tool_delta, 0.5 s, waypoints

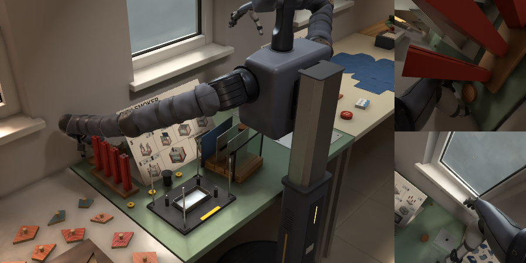R 188 596 1738, 0 100 0, -75 -1 66, 96, tips 15 -26 114, 21 121 115, 4 121 116, -13 121 112, -29 118 92. L -436 1023 1484, -25 94 25, -87 -10 -49, 43, tips 15 -7 125, 15 -86 126, 6 -43 75, -10 -40 66, -22 -39 60. Base. Camera 1062, -1 53 85, 100 1 0

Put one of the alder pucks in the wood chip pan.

R500501500t500499499m500501500r500501500l501500501 L506499517499500500486t500493500i501507500m500500499l500500500
